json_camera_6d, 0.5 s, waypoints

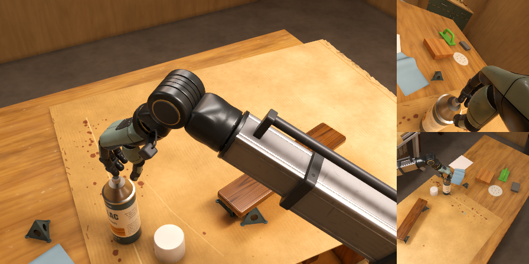R -140 76 797, 0 73 68, -91 -29 31, 22, tips 15 29 124, 21 65 125, 4 65 125, -12 66 122. Camera 807, 0 -73 -68
{"arm": {"position": [-0.140, 0.076, 0.797], "rotation": [-0.421, 0.616, -0.666, -0.907, -0.287, 0.308], "gripper": 0.022, "thumb": [0.015, 0.029, 0.124], "index": [0.021, 0.065, 0.125], "middle": [0.004, 0.065, 0.125], "ring": [-0.012, 0.066, 0.122]}}

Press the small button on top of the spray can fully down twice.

{"arm": {"position": [-0.140, 0.085, 0.806], "rotation": [-0.421, 0.616, -0.666, -0.907, -0.284, 0.311], "gripper": 0.022, "thumb": [0.015, 0.029, 0.124], "index": [0.021, 0.066, 0.126], "middle": [0.004, 0.065, 0.125], "ring": [-0.012, 0.067, 0.122]}}
